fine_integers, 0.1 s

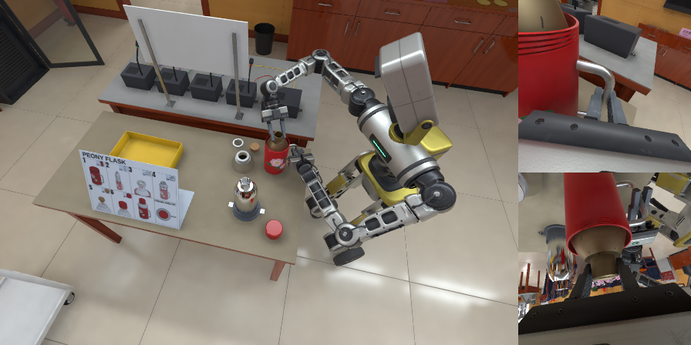R 368 -279 242, 3 74 -67, -100 4 0, 41. L 269 -274 110, -14 -93 -34, -99 15 0, 12. Base. Camera 702 365 1089, -19 -50 -85, -94 33 2
36798,-27927,24214,-16833,17607,7506,4134,26940,-27438,11036,13237,-15440,9356,1167,0,0,0

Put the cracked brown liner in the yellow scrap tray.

36781,-27932,24514,-16841,17551,7454,132,26958,-27434,11034,13250,-15459,9355,0,0,0,-1
